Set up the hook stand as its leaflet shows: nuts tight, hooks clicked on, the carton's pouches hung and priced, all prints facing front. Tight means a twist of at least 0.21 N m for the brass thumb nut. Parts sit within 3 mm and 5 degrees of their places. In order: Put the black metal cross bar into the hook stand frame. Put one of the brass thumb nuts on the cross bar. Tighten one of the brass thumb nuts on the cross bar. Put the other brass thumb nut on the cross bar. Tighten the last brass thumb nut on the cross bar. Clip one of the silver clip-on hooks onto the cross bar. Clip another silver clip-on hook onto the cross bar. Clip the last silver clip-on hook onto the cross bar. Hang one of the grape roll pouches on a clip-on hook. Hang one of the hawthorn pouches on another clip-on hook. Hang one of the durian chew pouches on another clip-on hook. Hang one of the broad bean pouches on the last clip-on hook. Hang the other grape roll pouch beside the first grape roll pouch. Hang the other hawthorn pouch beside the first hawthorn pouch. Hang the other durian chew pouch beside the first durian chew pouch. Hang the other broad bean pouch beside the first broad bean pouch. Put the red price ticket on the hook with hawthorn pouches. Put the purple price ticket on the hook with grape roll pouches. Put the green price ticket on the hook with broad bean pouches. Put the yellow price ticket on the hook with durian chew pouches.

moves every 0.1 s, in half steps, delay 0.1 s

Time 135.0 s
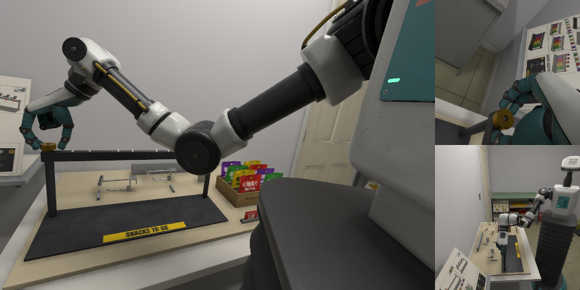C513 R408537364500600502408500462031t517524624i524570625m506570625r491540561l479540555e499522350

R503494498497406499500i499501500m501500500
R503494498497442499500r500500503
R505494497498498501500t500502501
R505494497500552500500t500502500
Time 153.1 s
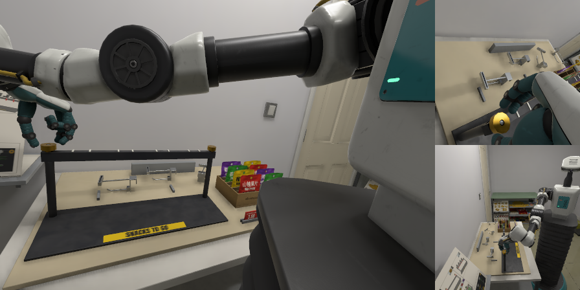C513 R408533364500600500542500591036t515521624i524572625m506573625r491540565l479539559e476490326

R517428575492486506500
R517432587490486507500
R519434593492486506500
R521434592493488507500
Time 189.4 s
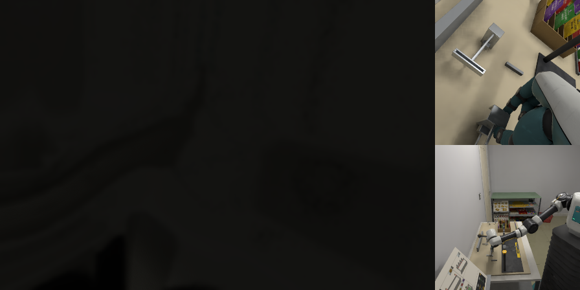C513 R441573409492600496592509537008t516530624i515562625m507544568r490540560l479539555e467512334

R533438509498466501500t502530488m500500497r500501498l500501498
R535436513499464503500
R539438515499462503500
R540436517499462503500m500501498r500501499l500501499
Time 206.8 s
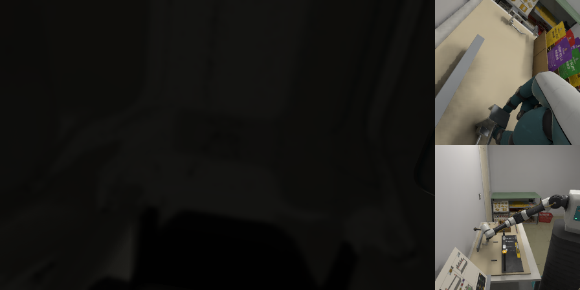C513 R469575440506600502593494535010t515530625i515565626m506543574r490540566l478539560e492511367

Rt502521492i504477491m500500497r500500497l501500497
Rt504530487i506469486
Ri505471487m500500497r500500497l501500497
Ri505470487m500500497r500500497
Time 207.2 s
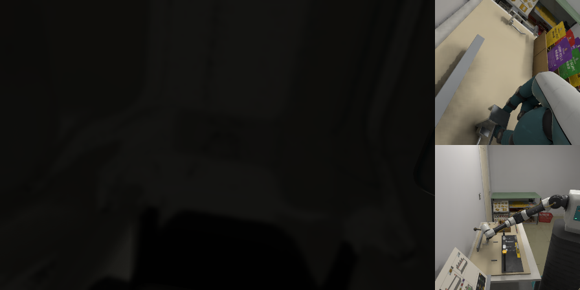C513 R469575440506600502593494535007t515531624i516563625m506543572r490540563l479539557e492511367

R501492494m500500497l501501498
R500476493m500500497r500500497l500500498
R494460492500496500500
R474458479498486504500m500500497r500501497l500500498
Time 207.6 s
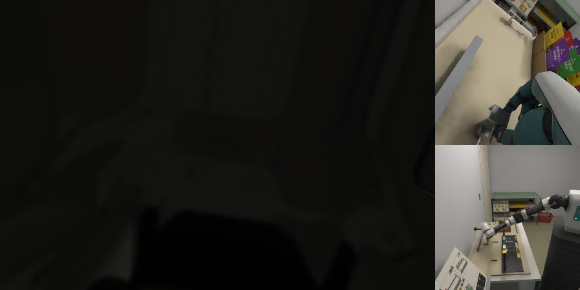C513 R469574440506600502594494535007t515531624i515563625m507543568r490540560l479540555e493511367

R452470460494474509500
R436478447492466510500m500500497l500501498
R428482442491464508500
R420482438491464508500m500501498r500501499l500501499
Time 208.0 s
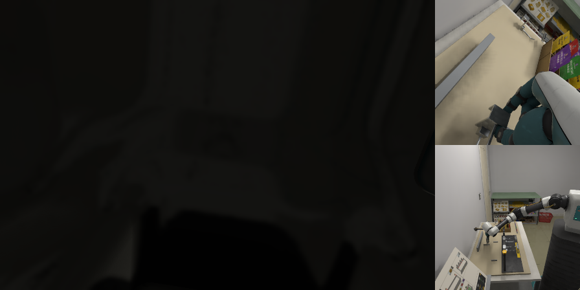C513 R458568433501600499585500552007t515532624i515563625m507544565r490541557l479540552e500504371

R414482437493462507500
R412480436493462507500
R413478435494464506500m500501499r499501499l500501499
R412476434494464506500
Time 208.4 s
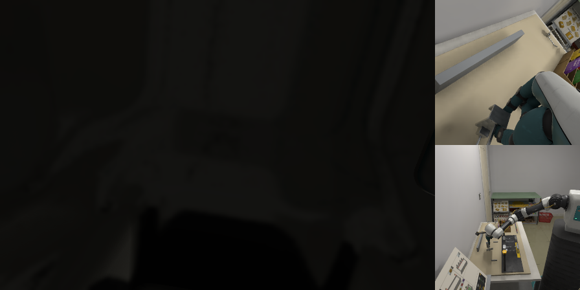C513 R443565422498600494571506570007t515532624i515563625m507544563r490541557l478541551e499508369

R411476432495466503500
R412474434497468502500
R409474433498468504500
R412472434498468504500
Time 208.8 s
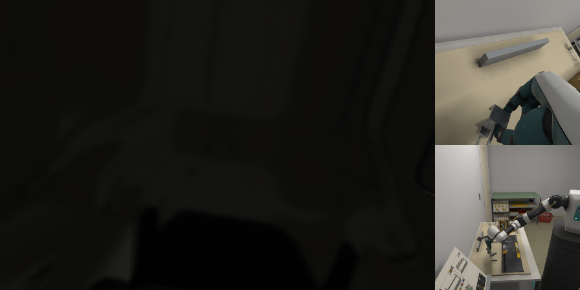C513 R425561408497599490552510585008t515532624i515563625m507545562r490542556l478542551e489519361

R414470432497468502500
R415468434498468501500
R415466434499468503500
R417464433499470503500
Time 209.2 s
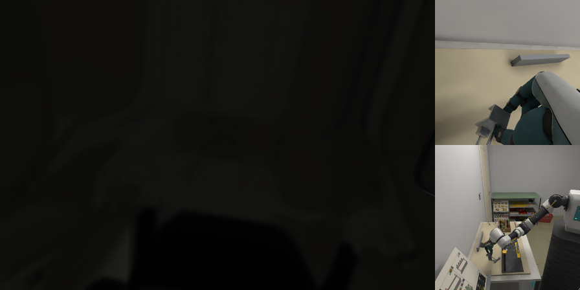C513 R405554393498599488529512595008t515532624i515563625m507545562r490542556l478542551e473526349

R418460432499470503500
R420458431498470501500
R421456432498470501500
R424452433500470500500
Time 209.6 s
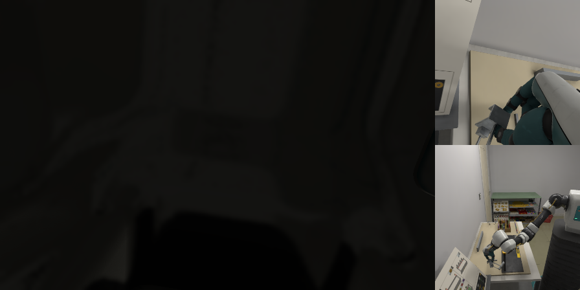C513 R390548381500599487510513599008t515532624i515563625m507545562r490542556l478542551e458527336

R427446431501470502500
R432440430501470502500
R436436432498470501500
R444432439498470501500
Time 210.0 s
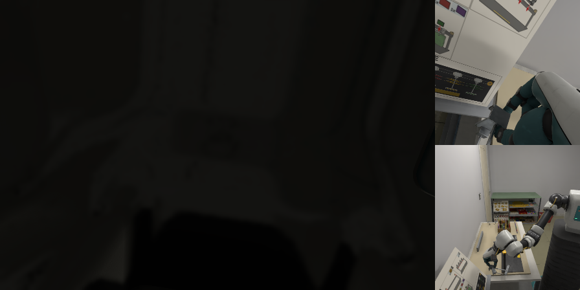C513 R373536366503599487486513598008t515532624i515563625m507545562r490542556l478542551e444522324

R455430444498472501500
R470442455500478500500
R484456470500484500500
R494476484
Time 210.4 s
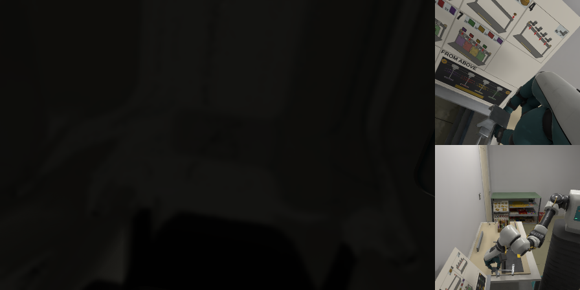C513 R364524356506599487469514594008t515532624i515563625m507545562r490542556l478542551e435514317

hold
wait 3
R503496498
hold
R504496499
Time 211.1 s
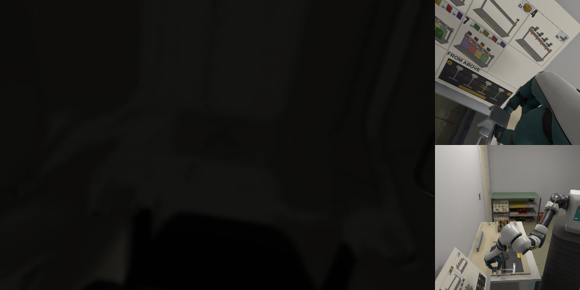C513 R364523355506599487467514593008t515532624i515563625m507545562r490542556l478542551e434513316

hold
hold
hold
B499499500
B495498499
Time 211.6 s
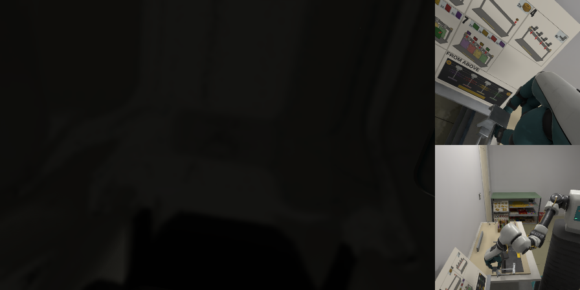C513 R364523355506599487467514593008t515532624i515563625m507545562r490542556l478542551e434513316

B490495498
B484492496
B478489495
R507496500 B473487494
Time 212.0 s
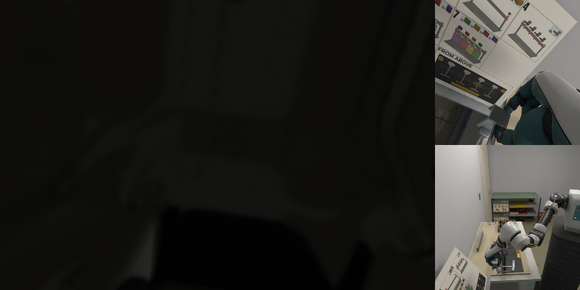C513 R369523358506599487468514594008t515532624i515563625m507545562r490542556l478542551e439514318

B468485493
B463483492
B459481491
B456479490
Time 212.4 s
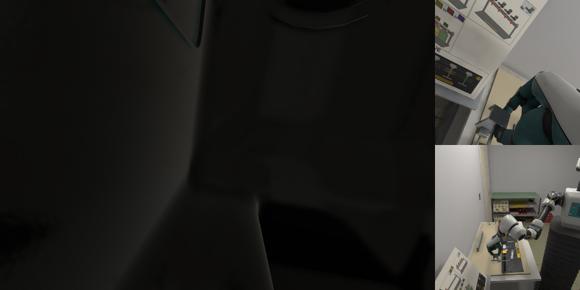C513 R386523367505599487470514594008t515532624i515563625m507545562r490542556l478542551e453514325

B453477490
B451477489
B448476488
B447475488
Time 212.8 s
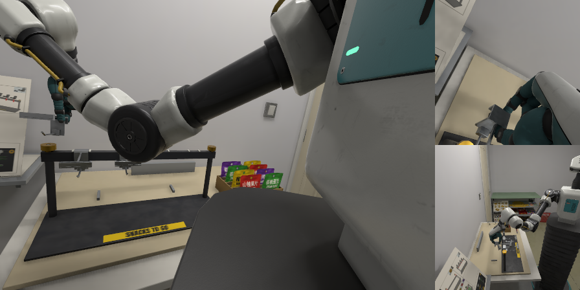C513 R411523379505599487473514595008t515532624i515563625m507545562r490542556l478542551e475514334

B447475489
B447475489
B447475488
B448475488
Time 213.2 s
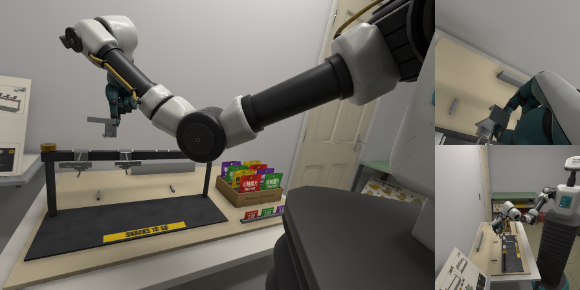C513 R438523391504599487476514596008t515532624i515563625m507545562r490542556l478542551e501513344

B451477489
B453478490
B456479490
B460481491
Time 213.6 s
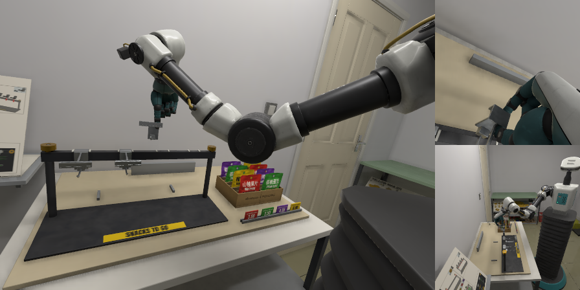C513 R464523401504599486479514597008t515532624i515563625m507545562r490542556l478542551e525513352

B463482492
B468485493
B473487494
B479490495
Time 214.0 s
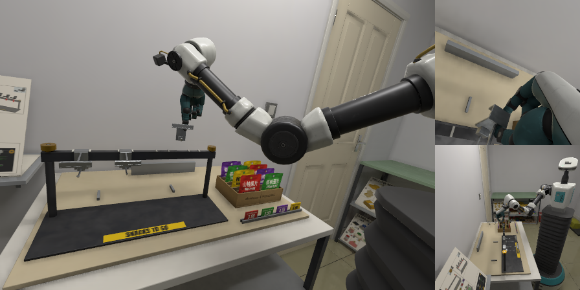C513 R482523408503599486481514597008t515532624i515563625m507545562r490542556l478542551e544513358

B484492497
B489495498
hold
hold
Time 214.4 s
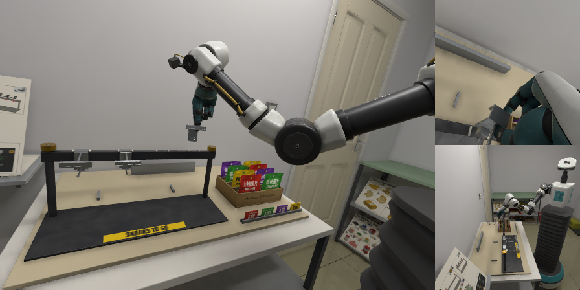C513 R490523411503599486482514597008t515532624i515563625m507545562r490542556l478542551e552513361

hold
hold
hold
hold
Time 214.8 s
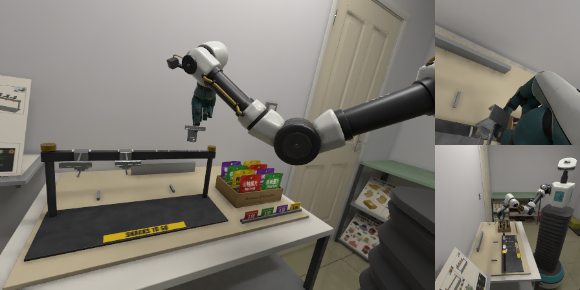C513 R489523411504599486482514597008t515532624i515563625m507545562r490542556l478542551e553513361

hold
hold
hold
hold
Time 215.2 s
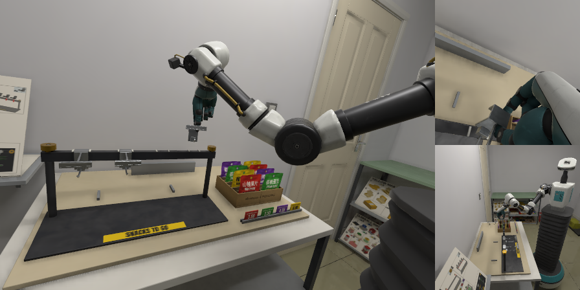C513 R490523411503599486482514597008t515532624i515563625m507545562r490542556l478542551e553513361

hold
R491500487503496501500
R479504473504490502500
R462508453507484503500
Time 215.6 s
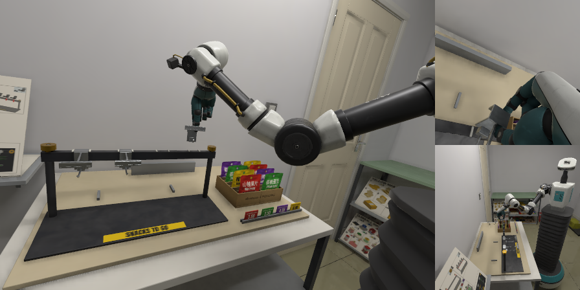C513 R489523410503599487482513597008t515532624i515563625m507545562r490542556l478542551e552513360

R448510441509480503500
R440516432511474505500
R440524432512472507500
R450536447512474507500
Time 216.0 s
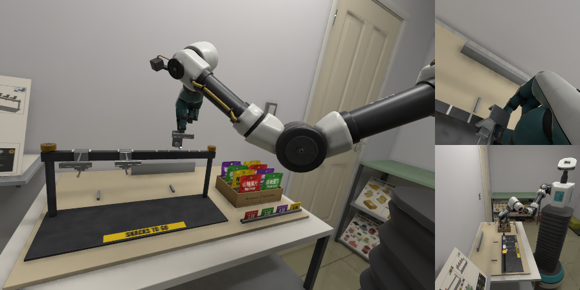C513 R477527398502600494465507594008t515532624i515563625m507545562r490542556l478542551e550514351

R464542468511480505500
R481538489507488503500
R491528501501494502500
R498514504
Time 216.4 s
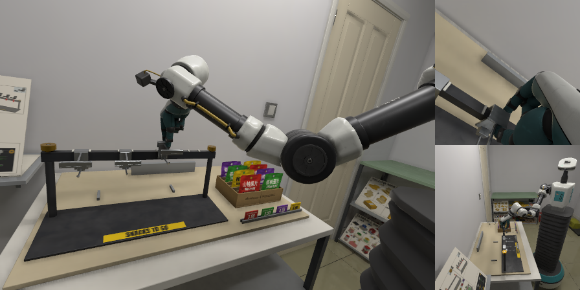C513 R470535393501600500454500589008t515532624i515563625m507545562r490542556l478542551e550517344

hold
hold
hold
R502496496
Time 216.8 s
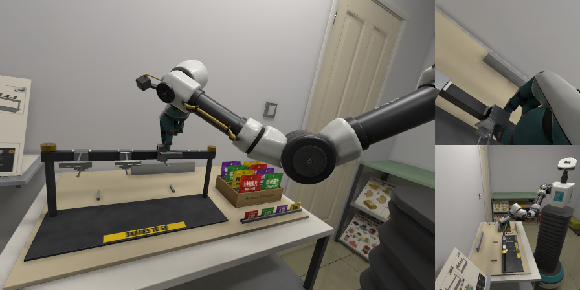C513 R470537394500600500454501589008t515532624i515563625m507545562r490542556l478542551e551518345

hold
R501498504500502500500
R499498510498504501500
R499500510498504501500t503529488i506470486r500501500
R501504504
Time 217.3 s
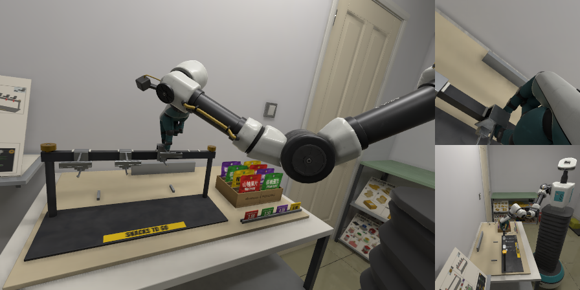C513 R470537394500600499454501589008t515532624i515563625m507545562r490542556l478542551e551517345

R502508499
R502512499
R502516499
R502516499
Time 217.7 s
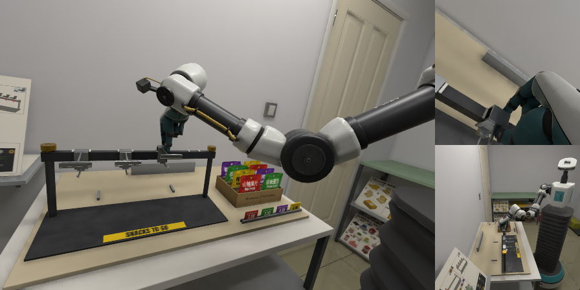C513 R470539396500600499456501590008t515531624i515563625m507545562r490543556l478542551e551518346

R502514499
R502512499
R501510497
R501510497
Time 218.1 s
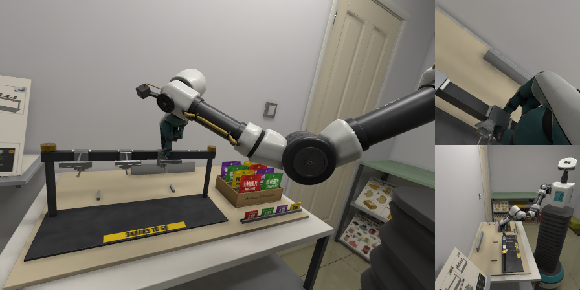C513 R470542396499600499456501590008t515531624i515562625m507545562r490543556l478542551e552519346

R501508497499498498500
R502506496499496498500
R502498496
R502492496
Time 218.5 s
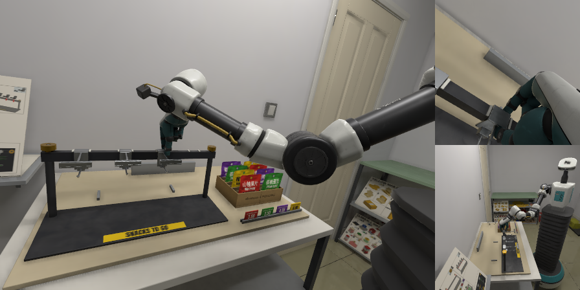C513 R470542395499600499455501589008t515531624i515562625m507545562r490543556l478542551e552519346

R502492496
R502492496
hold
hold
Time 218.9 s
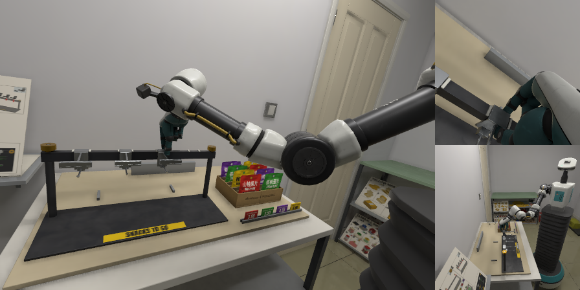C513 R470542396500600498454502589008t515531624i515562625m507545562r490543556l478542551e552519346

Rt501516495i502485495
Rt500499500i500499500
R502494496t500498500i500502500
Rt500496500i500504500
Rt500493500i500506500m500500502r500499502l500499501
Rt500495500i500506500m500498507r500497503l501498505
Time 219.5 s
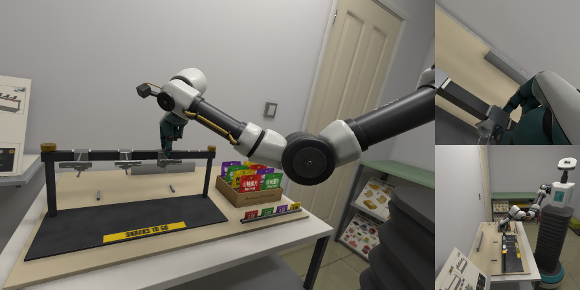C513 R470541395500600499454501589012t515528624i515566625m507545562r490543556l478542551e552519346

Ri500502500m500498507r500498506l500499504
Rm500499507r500499504l501498504
Rm499500505l501499504
Rm500500502r500500502l501499504
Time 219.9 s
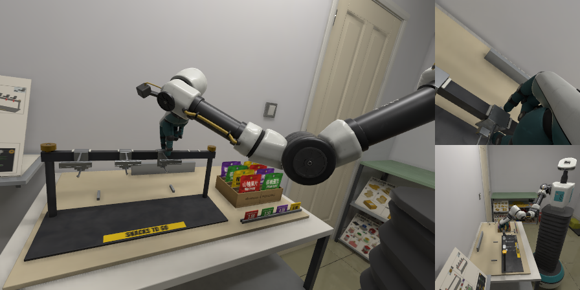C513 R470541395500600498454501589018t515523624i515570625m507543570r490540561l478540555e552519346

Rm500500502r500500502
R502498499m500500502r500500502
Rr500500502
Rt500501500r500500502
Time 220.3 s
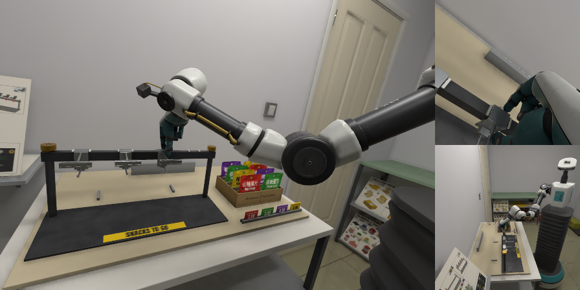C513 R470541395500600498454501589018t515523624i515570625m507543573r490540564l479539559e552519346

R502496496
R502492496r500500501
R502476496
R507460503t500498500i500501500
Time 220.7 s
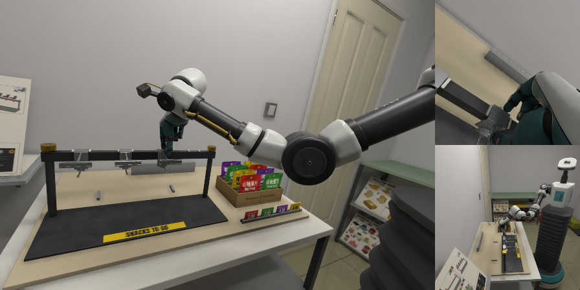C513 R470541395500600498454502589017t515524624i515570625m506543574r490540566l479539559e552519346

R525456527501500502500
R547464555503500501500
R565478579
R569490586503500501500
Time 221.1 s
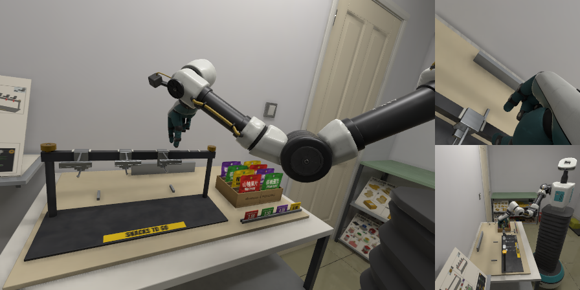C513 R476534403499600500454500589020t515522624i515571625m506543574r490540566l479539559e553519350

R572502586
R571508585
R570512583503502501500
R570516583
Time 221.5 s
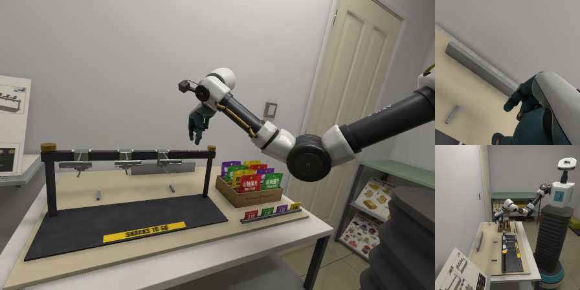C513 R490535421499600500454499589020t515522624i515571625m506543574r490540566l479539559e564523365

R570518583
R570522583501500502500
R567524583
R570528583503500501500
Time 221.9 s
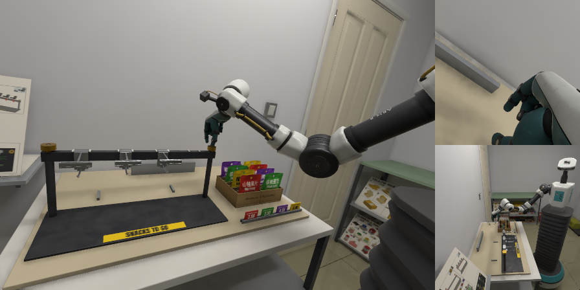C513 R504540439498600502455498589020t515522624i515571625m506543574r490540566l479539559e579525379

R570528583
R569530581
R566532581
R566536581503500501500
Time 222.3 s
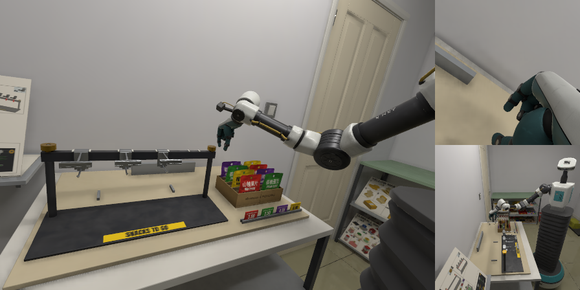C513 R517547456499600502455497589020t515522624i515571625m506543574r490540566l479539559e595521391

R568538580504502502500
R566540576
R563544576
R562548574503500501500
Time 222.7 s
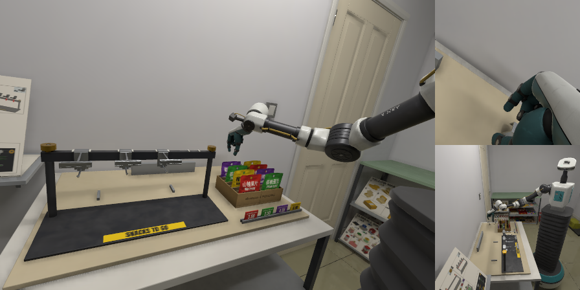C513 R531556473498600503455496589020t515522624i515571625m506543574r490540566l479539559e606516398

R559550571
R554548563503500501500
R539538548
R527526530503500501500
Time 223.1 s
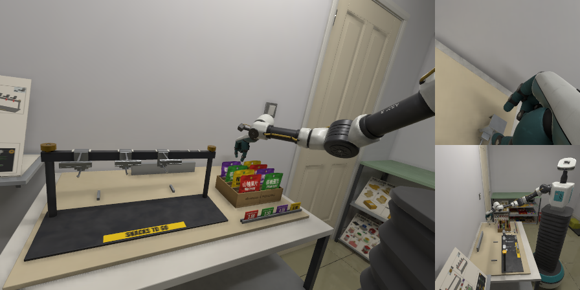C513 R542566488497600504455495589020t515522624i515571625m506543574r490540566l479539559e606513400

R512512511
hold
hold
hold
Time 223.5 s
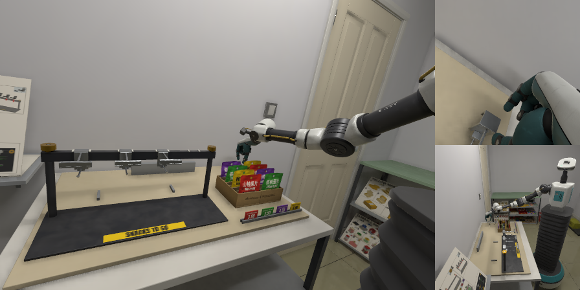C513 R544569491497600505455494589020t515522624i515571625m506543574r490540566l479539559e603513400

hold
R502510496
R502522496
R501528494500502500500
R502522496
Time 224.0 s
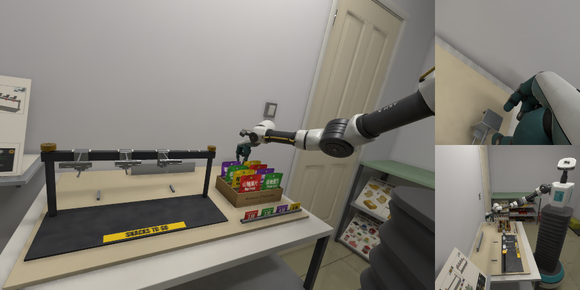C513 R545572491497600505455494589020t515522624i515571625m506543574r490540566l479539559e601513400

R502512496
hold
hold
Rt501505500i500495500
